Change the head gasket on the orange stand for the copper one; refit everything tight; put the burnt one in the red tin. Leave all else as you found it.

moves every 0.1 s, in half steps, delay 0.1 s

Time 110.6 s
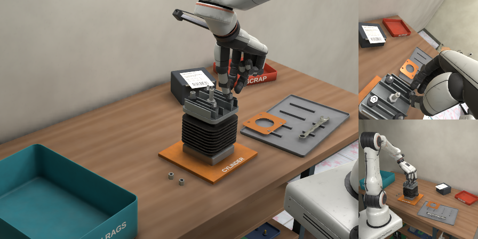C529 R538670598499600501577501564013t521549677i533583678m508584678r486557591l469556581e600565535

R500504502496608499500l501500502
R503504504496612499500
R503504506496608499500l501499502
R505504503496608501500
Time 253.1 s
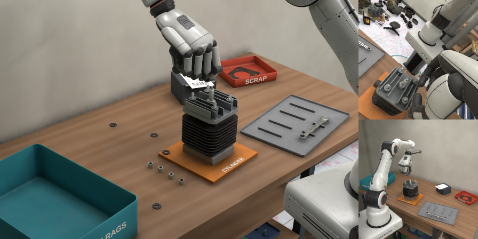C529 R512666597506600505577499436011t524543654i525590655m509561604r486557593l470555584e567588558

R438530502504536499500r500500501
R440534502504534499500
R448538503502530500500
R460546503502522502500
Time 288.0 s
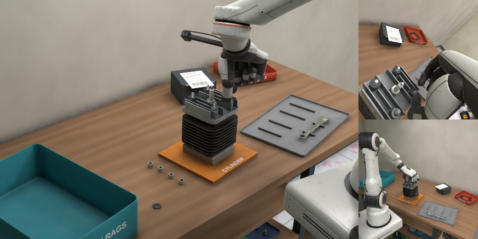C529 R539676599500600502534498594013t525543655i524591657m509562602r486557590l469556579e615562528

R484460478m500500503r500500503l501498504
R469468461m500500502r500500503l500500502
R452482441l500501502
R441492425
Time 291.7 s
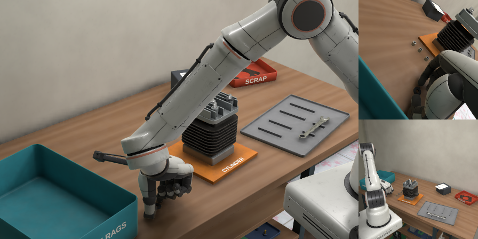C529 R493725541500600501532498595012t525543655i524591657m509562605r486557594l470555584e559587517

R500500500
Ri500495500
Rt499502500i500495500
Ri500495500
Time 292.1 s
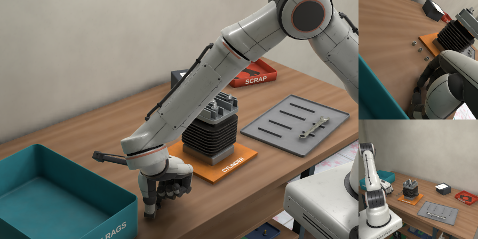C529 R493725541500600501532498595004t525548655i525585657m509562605r486557594l470555584e559587517

Rt500498500i500499500
Rt501501499i501498499m500500499r500500499l500500499
Rt501503498i501497498m500499495r500500496l501500496
Rt501505498i501496498
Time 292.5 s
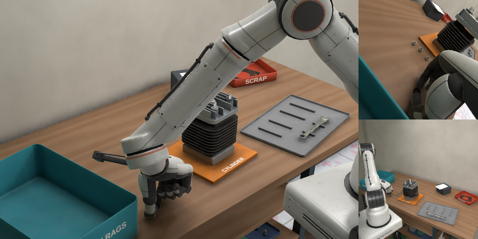C529 R493725541500600501532499595004t525547655i526583657m509562605r486557594l470555584e559587517

Rt500504498m500500495r500500496l501501496
Rm500500495r500500496l501501496
Rt500503499i500497499r500500496
Rm500501496r500501496l500501497
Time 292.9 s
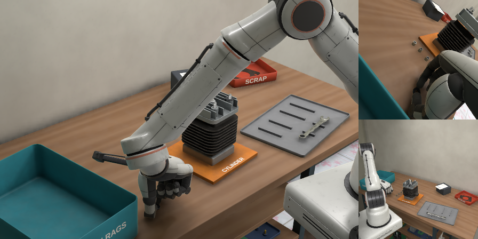C529 R493725541500600501532499595004t525547655i526583657m509561598r486557588l470556578e559587517

Rm500501498l500501499
Rm500501500r499502499
Rl500500501
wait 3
R502496502
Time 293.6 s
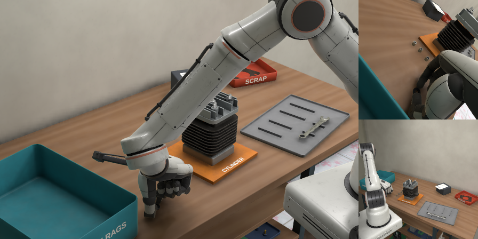C529 R493725541500600501532499595004t525547655i526583657m509562596r486558586l469557577e559587517

R502488502
R502478500
R502464500
R505450503
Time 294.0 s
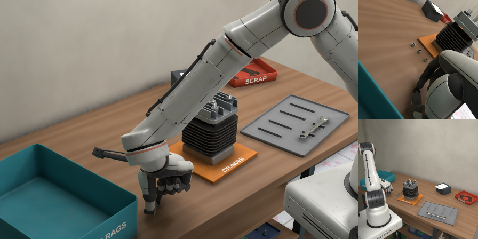C529 R493721541500600501532499595004t524547655i526583657m509562596r486558586l469557577e561585517

R510436509500504500500
R515424518500510500500
R523418529500516500500
R531414537500522498500
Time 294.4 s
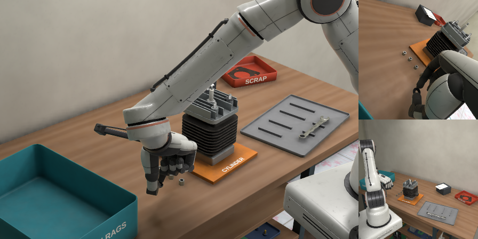C529 R496705545500600501538499593004t524547655i526583657m509562596r486558586l469557577e570578520

R536416543500526498500
R539414548500530498500i501496498m500500499r500501499l501500499
R541414550500530498500t500504498m500500498r500501498
R541414552502530498500i501495498m500501497r500501497l500501498
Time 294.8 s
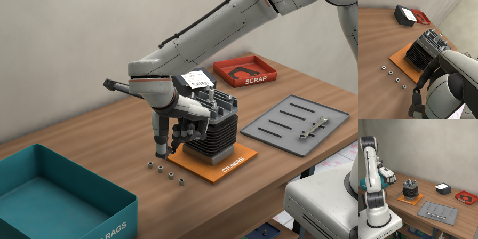C529 R502689553500600500554500584004t524547655i526583657m509562595r486559585l470557577e577573524

R544418555502532498500r500501497l500501498
R548428559502532498500m500501498
R551448564502530498500
R554464570500530498500
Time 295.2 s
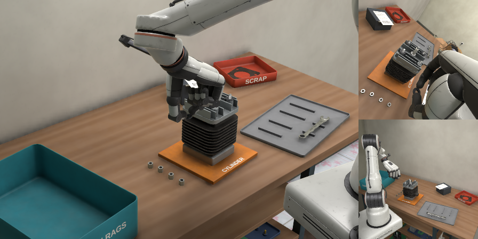C529 R513671567500600501574499568005t524547655i526583657m509564592r486560582l469558575e588568529

R557482576500530498500
R557496576502528498500
R549508565502522498500
R539516550502518498500
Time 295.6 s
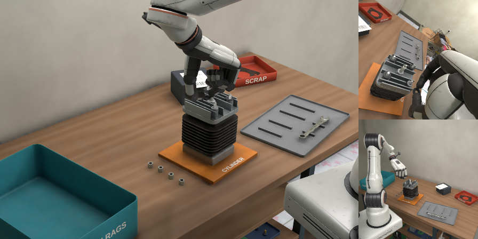C529 R525670582500600500585500552005t524547655i526583657m509564592r486560582l469558575e591567534

R526520532502512498500
R515520516502506500500
R507516507502502500500t500504499i500496498
R504510501t500503499i500497499m500499501r500500501l501500501
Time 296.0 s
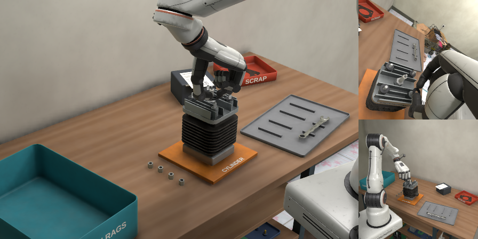C529 R528674587501600500588499547005t524547655i526583657m509564592r486560582l469558575e590568536

Rm500499503r500499502l501499502
R502500500
Rm500500503r500499502l501499502
hold
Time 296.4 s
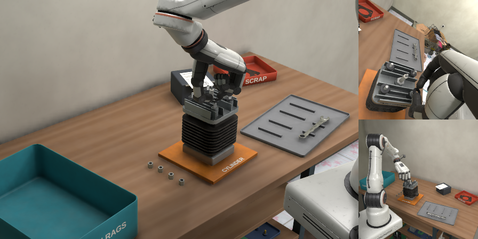C529 R528675587501600500588499547004t524547655i525582657m509563595r486559585l470557577e590568536

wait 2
R504502501
R506504501
R506506501
R504506499
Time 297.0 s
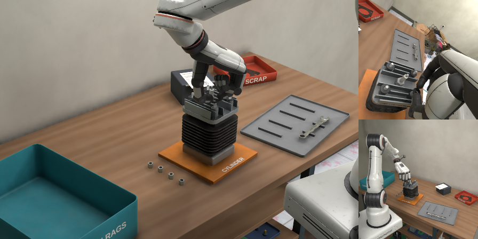C529 R528675587501600500588499547004t524547655i525582657m509563596r486559585l470557577e589568536

R502508500
R502506500
R502504500
hold
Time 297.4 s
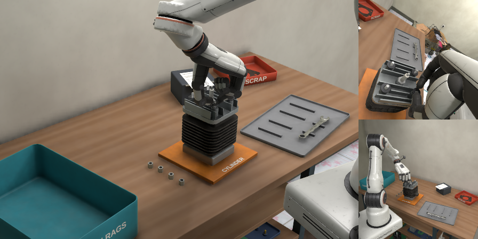C529 R529677587501600500588499547004t524547655i525582657m509563596r486559585l470557577e589568536

hold
hold
R502500500t500506498i501495497m500500501r500500501l500500501
R502502500t501509496i502492495m500500499r500501499l500500499
R504504499t501512495i502489494m500500497r500501497l500501498
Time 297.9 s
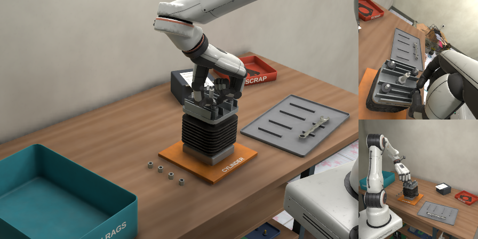C529 R529678587501600500588499547004t524547655i525583657m509563596r486559586l470557578e589568536

R504506499m500500496l501501497
R502506500m500500496r499501496l501501497
R502504502t501509496i502492496l500501498
R502502502t500503499i500497499m500500501r500500501l500500501
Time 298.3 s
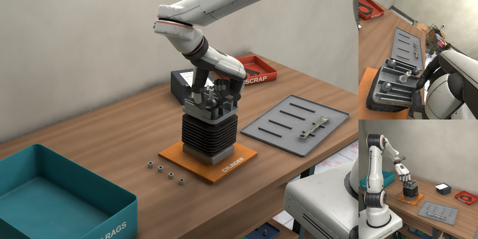C529 R529679587501600500588499547004t524547655i526582657m510563591r486560581l469558574e588569536

Rt500499500i500501500m500500503
Rt500498500l500499502
Rt500497500i500503500m500500501
Rt500495500i499506500m500500503r500499503l500499502
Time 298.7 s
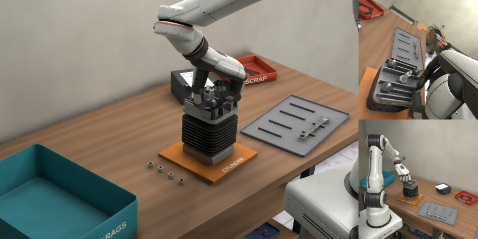C529 R529679587501600500588499547006t524545655i526584657m510563594r486559584l469558576e588569537

Rt500497500i499507500m500499507r500497504l500500504
Rm499500508r500497505l500501504
Rm499500507r500498505l500501504
Rr500500503l501500502
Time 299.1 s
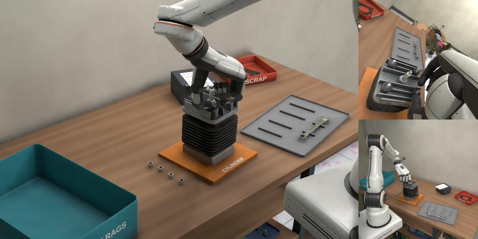C529 R529679587501600500588499547013t524542655i525590657m509562601r486556588l469558580e588569537

Rm500500503r500500503l501499502
Rr500500503
Rl500499501
R502496500m500500501r500501502l500499501
R502490500l500499501
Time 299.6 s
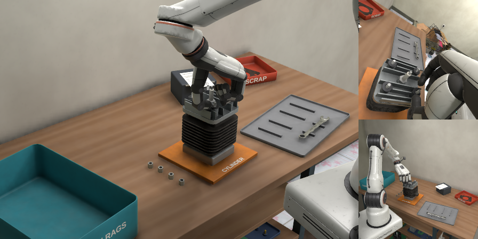C529 R529679587501600500588499547013t524542655i525591657m509562605r486556593l469557582e588569536

R502478500l501499501
R504468499l501499501
R504456499l501499501
R504448499
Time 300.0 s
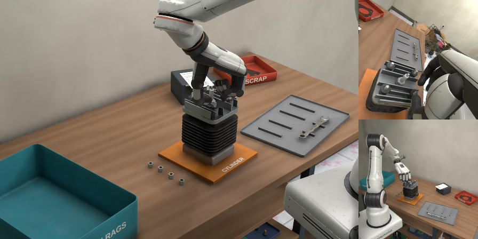C529 R529675587501600500588499547013t524542655i525591657m509562605r486557594l470556584e590568536

R502446500l500500501
R502450500
R502462500
R502476500
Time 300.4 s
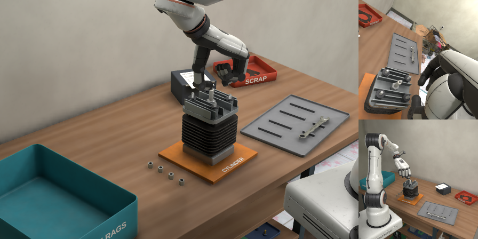C529 R529663587501600500588499547013t524542655i525591657m509562605r486557594l470555585e594566534

R502490502
hold
hold
hold
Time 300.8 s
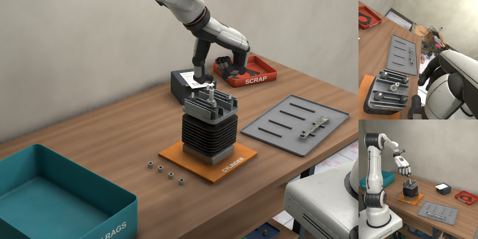C529 R529661587501600500588499547013t524542655i525591657m509562605r486557594l470555585e594566534

hold
Rt500497505i500505506m500500506
Rt500481517i497523519m499502528
Rt500460522i504543521m497531559
Rt499453515i507547512m499577564
Rt499463504i509529502m501575542
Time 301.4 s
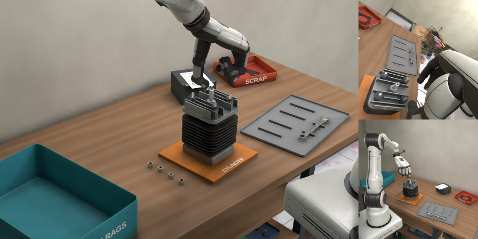C529 R529661587501600500588499547045t524523672i523616676m508565636r486557594l470555585e594566534

Rt498481498i506510499m503554513
Rt498492498i504505499m502523500
Rm501511499
Rt499498499
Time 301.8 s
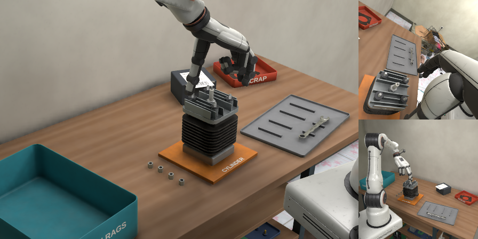C529 R529661587501600500588499547136t522486676i533647678m509646678r486557594l470555585e594566534

R502498500
R494498499
R481500497t500507501i500495501m500497500
R461500496500498500500t500513502i500489501m500491500
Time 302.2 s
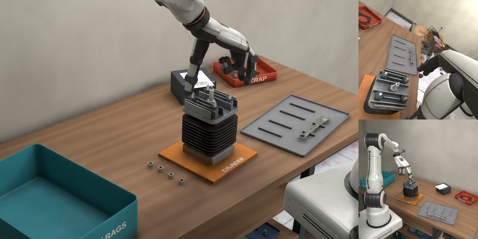C529 R527661587501600500588499547136t521485675i534648677m509649678r486557594l470555585e592567535

R443500497500496500500t500517501i500486500m500487500
R422502495500494502500t500513500i500489499m500487500
R408502493500494502500t500511500i500489500m500487500
R401504492500494502500t500512500i500487500m500487500
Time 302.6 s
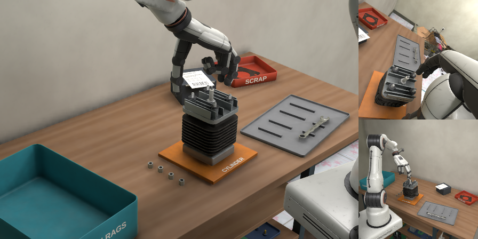C529 R516662586502600500587498549111t522502677i534633678m509636678r486557594l470555585e584570536

R402510494498494502500t500515500i500486500m500488500
R414522494499492504500t500513500i500488500m500488500
R430538496501492504500t500510500i500487500m500488500
R451558496501492504500t500509500i500487500m500488500
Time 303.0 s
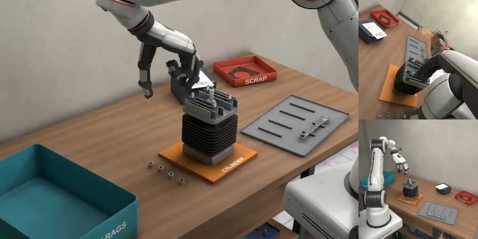C529 R493666584502600500585498553077t522519677i534616678m509619678r486557594l470555585e564583539

R469576497501494504500t500508500i500488500m500488500
R488592500499494504500t500509500i500488500m500488500
R500602500499494504500t500509500i500489500m500488500
R504604499501494504500t500509500i500489500m500488500
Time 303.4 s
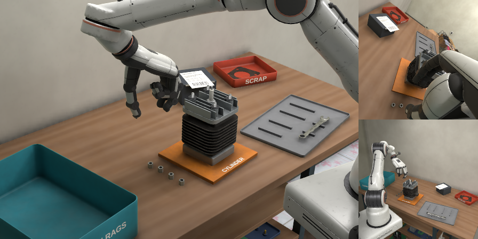C529 R486683584501600500582499557051t522529677i534600678m509603678r486557594l470555585e557589539

R504600499501494504500t500510500i500490500m500488500
R504584499500494502500t500510500i500495500m500494500
R504568499t500509500i500496500m500495500
R502546500500498502500t500504500m500497500
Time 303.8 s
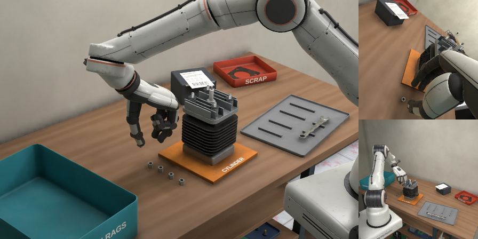C529 R487704584501600500580499561028t522541677i534590678m509591678r486557594l470555585e553594540

R504528499498498502500t500502499m500498500
R504510499t501512497i499493499m500493498r500500497l501500497
Rt500504499i500498499m500498499r500500499l500500499
Rt500510497i499496498m500496498r500501497l500501497
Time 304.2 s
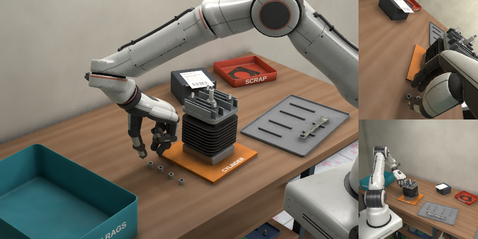C529 R487710584500600500579500561020t522546676i534587678m509588677r486557593l470555584e552595540

Rt499494502i500504501m500503502r500500502l500500502
R502498500m500503502
R502504500500504500500
R502512500500510500500m500501500
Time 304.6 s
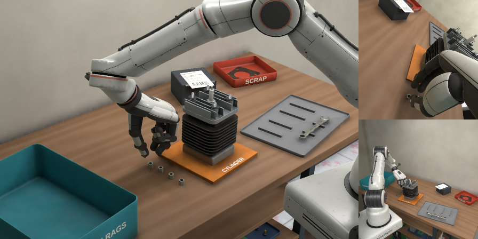C529 R487709584500600500579500561018t521547676i533587678m509587678r486557593l470556584e552595540

R500524500500518500500
R500530498500520500500
R502530500500514500500
R502524500500508502500t500504500i500497500m500497500
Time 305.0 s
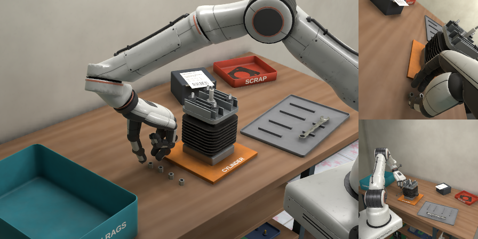C529 R486714584500600500585500552021t521545677i533588678m509588678r486557594l470555585e549600542

R502516500t500506500i500495500m500495500
R502508500t500506500i500494500m500495500
R502504500t500505500i500494500m500495500
Rt500505500i500494500m500495500
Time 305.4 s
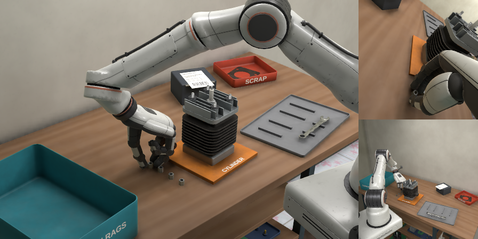C529 R486719584500600500587500549011t521551677i533583678m509583678r486557594l470555585e547603543

R502500500t500505500i500494500m500495500
Rt500503500i500494500m500494500
Rt500503499i500498499m500499499
Rt500507497i499498498m500498498r499500498l500500498
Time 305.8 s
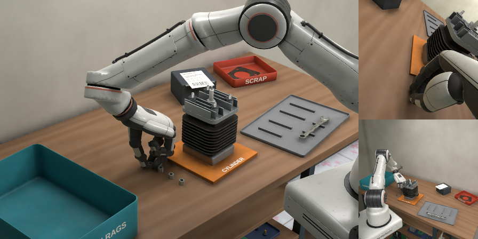C529 R486719584499600500587500549004t521553677i534577679m509579679r486557594l470555585e547603543

Rt501511496i499497498m500497497r500500496l501500496
Rt501511496r500500496l501501496
Rm499495498r500500496l501501496
R504496499r500500496l501501496
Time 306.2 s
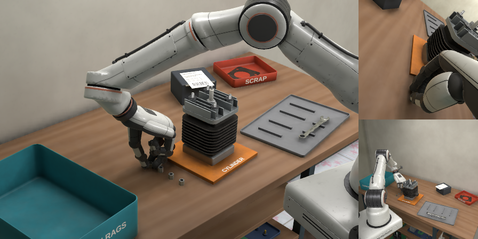C529 R486719584500600500587500549001t522555676i534577678m509580678r486557590l470556581e547603543

R504490499t501508498r500500496
R502476500500498500500i499495498r500501496l500501497
R502460498500496500500r500501496l500501497
R502440498500494500500
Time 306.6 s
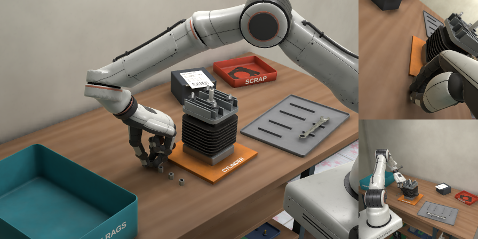C529 R486716584500600500587500550001t522556676i534577678m508579678r486557585l470557577e549601542

R502424498500492500500t500508497r499501496l500501497
R500408500500490500500
R502400498500490498500
R502396498502488498500r500502498l500501498
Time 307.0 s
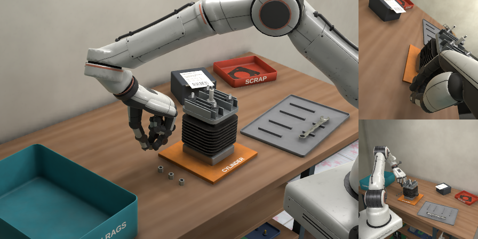C529 R486702584499600500584501555001t522556676i534577678m508579678r486558581l469558574e553594541

R502396498502488500500
R502394500500488500500
R506402501500488500500r499502499
R517412507500488500500
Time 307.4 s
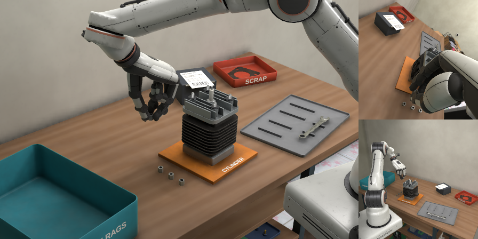C529 R486679584500600500579500562001t521556676i534577678m508579678r486560580l469559572e561586538

R533428515500488498500
R549450526502488498500
R563468536502488500500
R576486542500488500500
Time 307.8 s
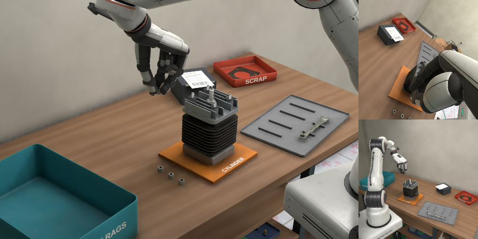C529 R492664587500600500572500569001t521556676i534577678m508579678r485561579l469560572e570578537

R580498543500488500500
R571508537502488500500
R556514529502490498500
R538520520502492498500
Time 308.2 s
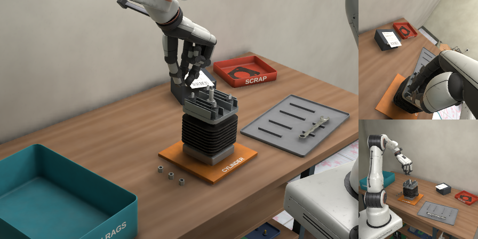C529 R508663596499600499565501576001t521556676i534577678m508579678r485561579l469560572e585570537

R524520512502492500500
R511514504502494500500
R506510501
hold
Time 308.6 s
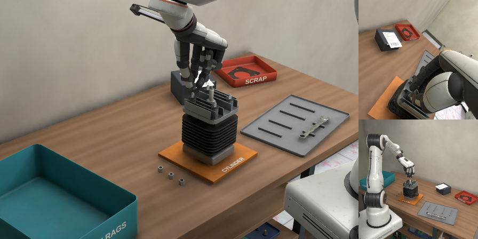C529 R513667599500600500560500580001t521556676i534577678m508579678r485561579l469560572e589568537

R502500500500500500500
hold
hold
R502502500
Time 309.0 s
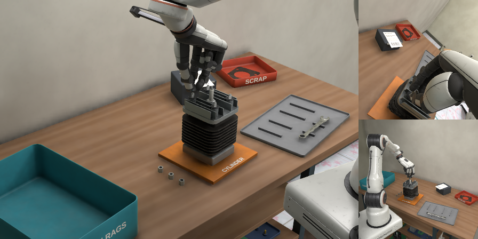C529 R513668599500600500560500580001t521556676i534577678m508579678r485561579l469560572e589568537

R502504498
R502506498
R502506500
R502508500
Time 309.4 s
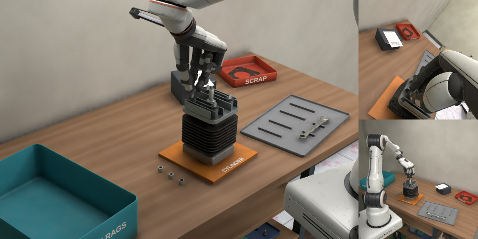C529 R513669599500600500560500580001t521556676i534577678m508579678r485561579l469560572e588568537

R504510499
R504510499
R502508500
R502506500
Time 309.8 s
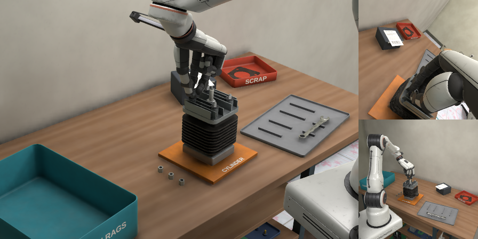C529 R513672599500600500560500580001t521556676i534577678m508579678r485561579l469560572e588569537

R502504500
hold
hold
R504500499500514500500
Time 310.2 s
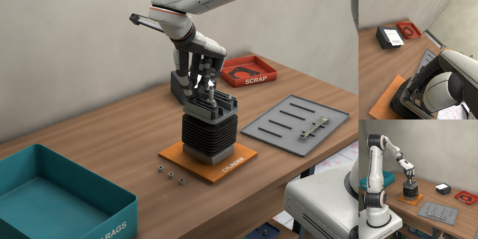C529 R513673599500600500560500580001t522556676i534577678m508579678r485561579l469560572e587569537

R504500501500530500500i498494498m500495498
R505500503498554500500t500509498
R505500503498578500500
R504500501498596498500i499495498
